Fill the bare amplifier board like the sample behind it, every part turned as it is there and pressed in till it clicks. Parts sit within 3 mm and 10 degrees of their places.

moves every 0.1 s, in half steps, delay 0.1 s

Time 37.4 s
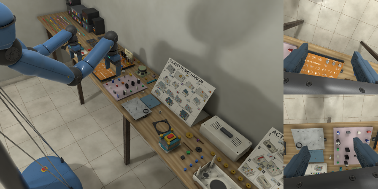C541 R460700531500600500430500571094e416665468 L386721593500600500430500571094e336675531

hold
R502504492 L492500498
R504510482 L480502497
R511524456 L450508497
R520538423 L412512494
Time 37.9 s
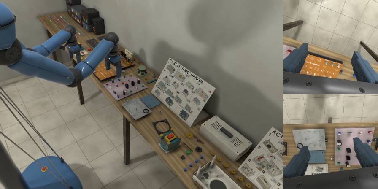C541 R461702528500600500430500571094e416666466 L383722592500600500430500571094e335676530

R525546399 L390516487
R525544389 L386516487
R527538387 L408512490
R531532389 L444508495
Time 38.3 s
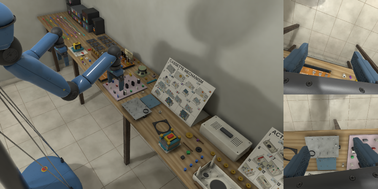C541 R466712506500600500430500571094e414676452 L359725590500600500430500571094e322683523

R531534391 L476504499
R531540391
R531542393
R527538397
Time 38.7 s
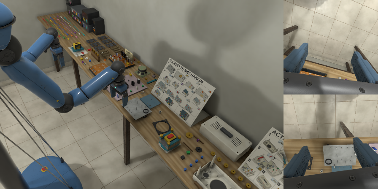C541 R474721478500600500430500571094e409683435 L354726590500600500430500571094e319685520

R520530419
R511518450
R505508478
hold
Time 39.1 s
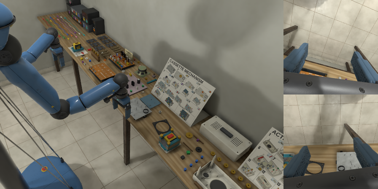C541 R477726466500600500430500571094e408685430 L354726590500600500430500571094e319685520

L500502502
hold
hold
R500498498 B501498500
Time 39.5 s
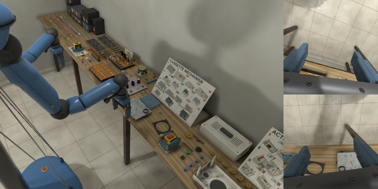C541 R477726466500600500430500571094e408685430 L354726590500600500430500571094e319685520

B503494499
B505489498
B508483498
B511476497
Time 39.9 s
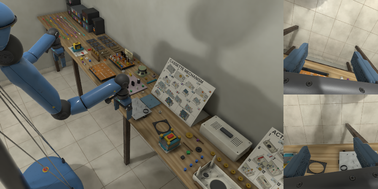C541 R480726464500600500430500571094e410685429 L358726589500600500430500571094e322685519

B514471496
B517466495
B519462495
B520457495
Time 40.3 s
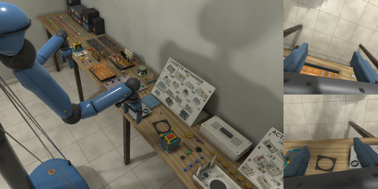C541 R495726457500600500431500572094e423685423 L374726583500600500431500572094e336685515

B522453494
B524449493
B526446492
B527443492
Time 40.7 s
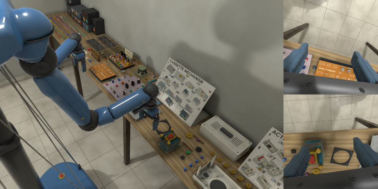C541 R518726445500600500432500574094e444685413 L399726574500600500432500574094e359685507

B528441492
B529439492
B530437492
B530436491
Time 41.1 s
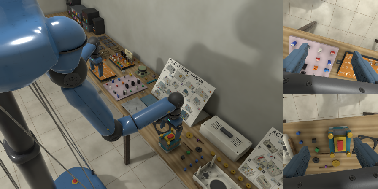C541 R550726428500600500435500576094e478685397 L435726560500600500435500576094e395685493

B530436491
B531436491
B531437492
B529438492
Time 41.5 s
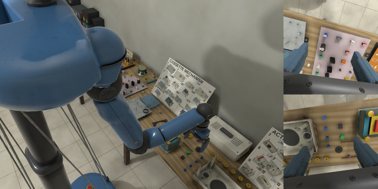C541 R576726413500600500436500577094e500685385 L464726548500600500436500577094e419685483

B528439492
B528442492
B527444492
B525448492
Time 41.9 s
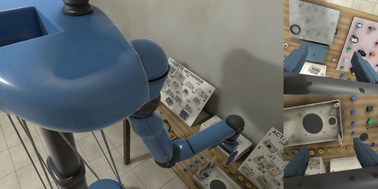C541 R603726396500600500438500579094e526685371 L495726534500600500438500579094e448685470

B523451493
B521455494
B519459495
B517464495
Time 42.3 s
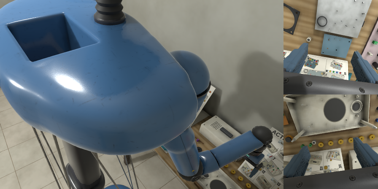C541 R624726382500600500440500580094e548685358 L519726522500600500440500580094e472685459

B515469496
B513475497
B510480497
B507485498
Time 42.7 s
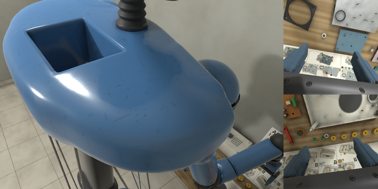C541 R637726374500600500441500581094e562685349 L534726515500600500441500581094e487685452

B504491499
hold
hold
hold
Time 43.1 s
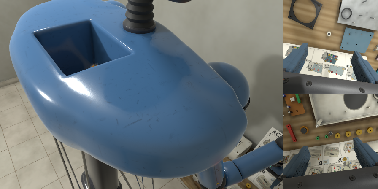C541 R640726371500600500441500581094e566685347 L537726513500600500441500581094e492685450

hold
hold
hold
hold
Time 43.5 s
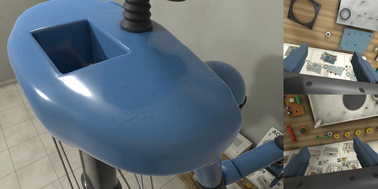C541 R639726372500600500441500581094e566685347 L537726513500600500441500581094e491685450

hold
hold
hold
R508550502500504500460 L504550500500500500460
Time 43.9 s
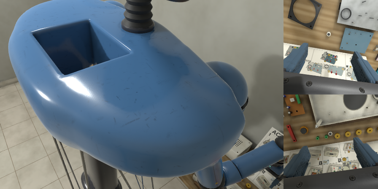C541 R640726372500600500441500581094e566685347 L537726513500600500441500581094e492685450

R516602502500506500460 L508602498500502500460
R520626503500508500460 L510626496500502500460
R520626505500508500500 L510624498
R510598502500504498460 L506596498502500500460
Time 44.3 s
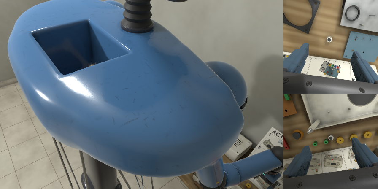C541 R644751373499600500446500584073e569684348 L539751513499600499442500581077e492685449

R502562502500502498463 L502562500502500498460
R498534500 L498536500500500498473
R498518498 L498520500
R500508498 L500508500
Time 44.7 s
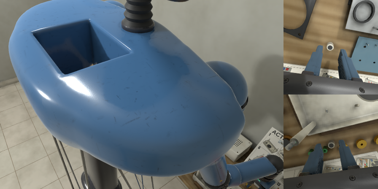C541 R644760373500600499446500584036e570683348 L539761513500600499442500581036e493684450

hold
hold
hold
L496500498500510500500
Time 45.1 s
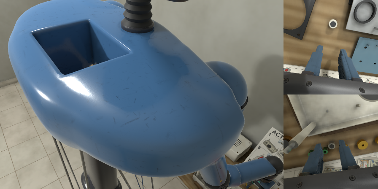C541 R644761373500600500446500584036e570683348 L539761513500600500442500581036e493684450

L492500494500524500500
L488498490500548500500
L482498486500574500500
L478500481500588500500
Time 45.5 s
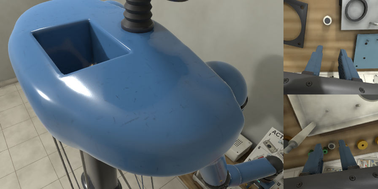C541 R644761373500600500446500584036e570683348 L537761511500600500475500597036e491685448

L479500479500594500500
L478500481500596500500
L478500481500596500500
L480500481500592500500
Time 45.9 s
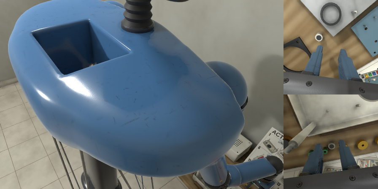C541 R644761373500600500446500584036e570683348 L532761507500600500537500593036e487687444

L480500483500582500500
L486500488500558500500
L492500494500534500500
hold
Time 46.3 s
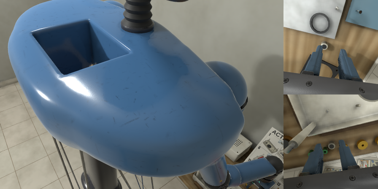C541 R644761373500600500446500584036e570683348 L529761504500600500579500561036e484688440

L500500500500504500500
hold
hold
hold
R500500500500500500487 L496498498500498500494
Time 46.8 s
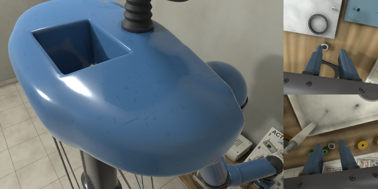C541 R644761373500600500446500584036e570683348 L529761504500600500582500558036e484688439

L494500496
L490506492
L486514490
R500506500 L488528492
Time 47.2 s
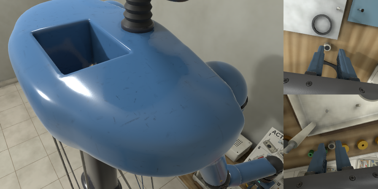C541 R644761373500600500446500584023e571683348 L527762502500600500581500558030e483689438

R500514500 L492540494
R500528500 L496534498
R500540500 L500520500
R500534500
